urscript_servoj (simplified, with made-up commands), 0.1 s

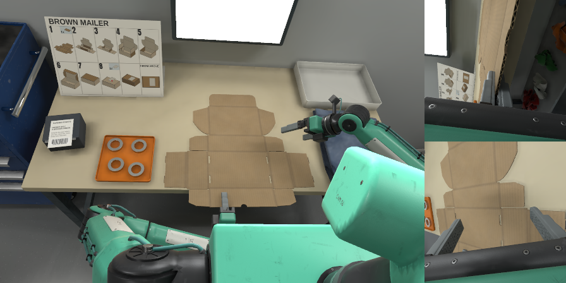R joints 40 48 -49 107 71 -64 41, 594 -178 935, 28 53 -80, 12 -85 -52, 110. L joints 32 28 -107 111 -53 -97 15, 405 69 808, 98 0 -20, -20 0 -98, 3. Torso joints 702. Base. Camera 36 192 1733, 54 -8 -84, -2 -100 8
right: servoj([0.7055, 0.8333, -0.8529, 1.8703, 1.2419, -1.1091, 0.7222])
right: rq_move(0)
left: servoj([0.5573, 0.4909, -1.8664, 1.9446, -0.9247, -1.6998, 0.2639])
left: rq_move(249)
set_torso([0.702])
set_base([0.000, 0.000, 0.0000])

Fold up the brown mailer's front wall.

right: servoj([0.6717, 0.8541, -0.7732, 1.7477, 1.4780, -1.0345, 0.4806])
left: servoj([0.5544, 0.4870, -1.8793, 1.9369, -0.9773, -1.7227, 0.2588])
left: rq_move(255)
set_base([0.000, 0.000, 0.0001])
